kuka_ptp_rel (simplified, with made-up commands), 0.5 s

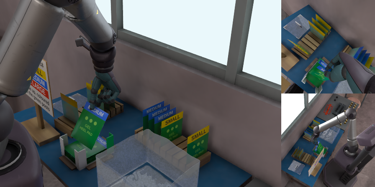R joints 24 32 58 113 -32 49 31, 378 173 154, -54 -13 -83, 77 32 -55, 0, tips 15 39 124, 16 54 125, 6 44 64, -10 41 58, -22 41 53. Torso joints 684. Base. Camera 51 -711 707, 43 77 -48, 87 -49 1

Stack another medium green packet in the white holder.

PTP_REL {A1 0.63, A2 -1.90, A3 0.37, A4 3.77, A5 0.55, A6 -2.51, A7 0.96}
